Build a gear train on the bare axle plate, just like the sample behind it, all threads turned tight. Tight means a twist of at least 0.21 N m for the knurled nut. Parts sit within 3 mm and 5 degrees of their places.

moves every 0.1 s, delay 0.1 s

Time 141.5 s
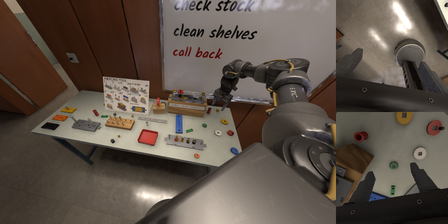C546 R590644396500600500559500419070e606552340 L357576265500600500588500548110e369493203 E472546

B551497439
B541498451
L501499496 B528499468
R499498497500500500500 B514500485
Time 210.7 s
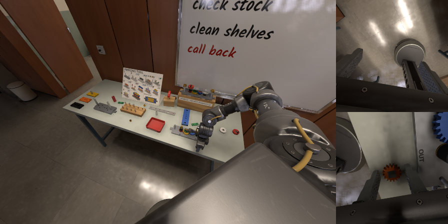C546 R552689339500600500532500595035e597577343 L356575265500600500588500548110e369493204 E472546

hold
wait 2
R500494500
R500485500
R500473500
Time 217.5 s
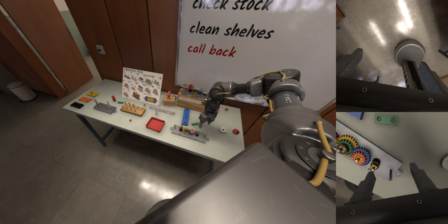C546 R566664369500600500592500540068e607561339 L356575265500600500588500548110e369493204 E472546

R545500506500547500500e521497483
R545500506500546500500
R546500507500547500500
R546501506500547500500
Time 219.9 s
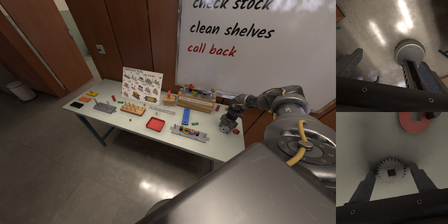C546 R608687376500600500543500410068e615574332 L356574265500600500588500548110e369492204 E472546

R500500500
hold
hold
R500500500500500500476
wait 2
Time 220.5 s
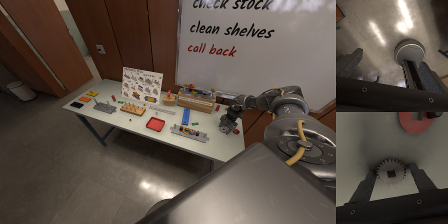C546 R608688376500600500543500410068e615574332 L356574265500600500588500548110e369492204 E472546

hold
hold
hold
R500493500
R500481500
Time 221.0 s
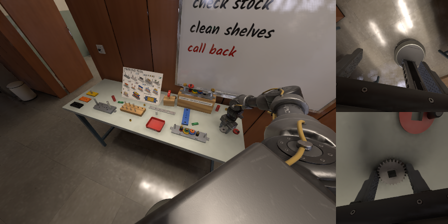C546 R608687376500600500543500410054e615574332 L356574265500600500588500548110e369492204 E472546

R499465500
R498452499500501500500
R488449497500504500500
R472456494500510500500
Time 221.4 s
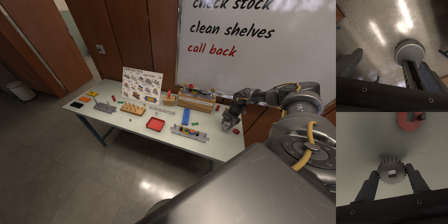C546 R608673376500600500542501409054e620567329 L356574265500600500588500548110e369492204 E472546

R456471492499516500500
R446487491499520500500e489496512
R440497491499522500500
R438501490500522500500
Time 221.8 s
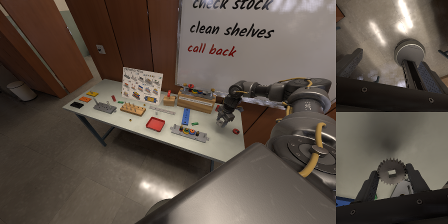C546 R590663372500600501521500402054e621563328 L356574265500600500588500548110e369493204 E472546

R439501489499522500500
R440501489500522500500
R441501490500521500500
R443501490500520501500
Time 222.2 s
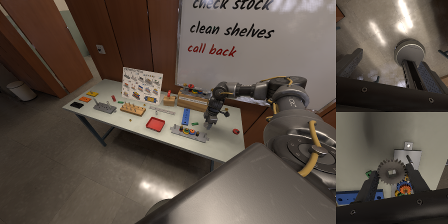C546 R566663368501600501490501400054e611566336 L356574265500600500588500548110e369493204 E472546

R451500492499518501500e471504518
R463500493499514500500
R477500496500509500500
R490500498
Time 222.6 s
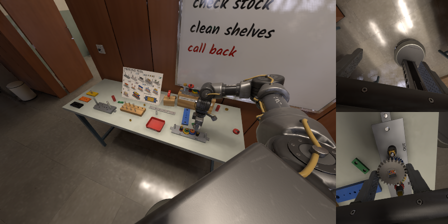C546 R548663364501600500469500405054e599568343 L356574265500600500588500548110e370492204 E472546

hold
hold
hold
hold
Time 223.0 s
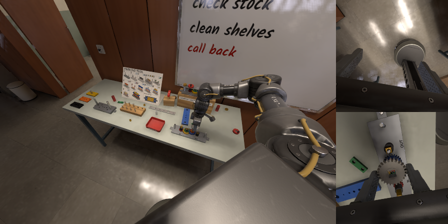C546 R546663364500600500467500406054e597568344 L356574265500600500588500548110e369492204 E472546

hold
hold
R500500500
hold
hold
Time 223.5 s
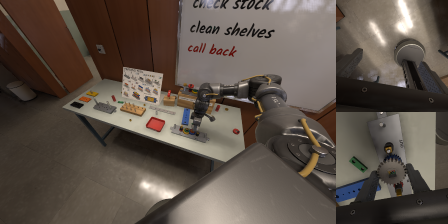C546 R547663364500600500467500406054e597568344 L356574265500600500588500548110e369492204 E472546

hold
R508503497
R516506495
R519509493
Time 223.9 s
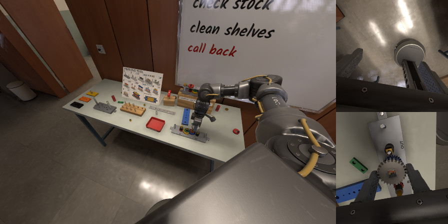C546 R549664364500600500467500406054e598568344 L356574265500600500588500548110e370492204 E472546

R517511494
R510513496
R504514499
R500515500
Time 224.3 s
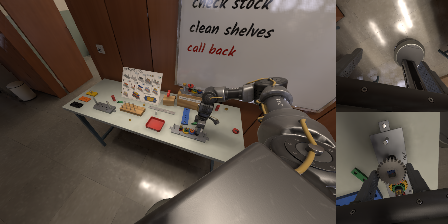C546 R554669362500600500467500406054e602570341 L356574265500600500588500548110e369493204 E472546

R499514500
R500510500
R500506500
R501504500
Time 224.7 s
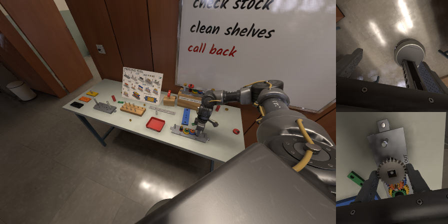C546 R554674362500600500467500406054e601573341 L356574265500600500588500548110e369492204 E472546

R500505500
R500505500
R499504500
R500502500
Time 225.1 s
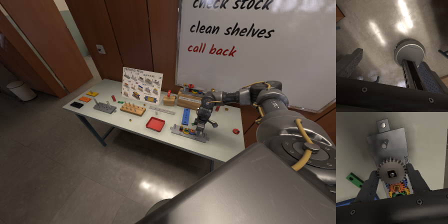C546 R554676362500600500467500406054e601574341 L356574265500600500588500548110e369492204 E472546

hold
hold
hold
R500502500
R500503500
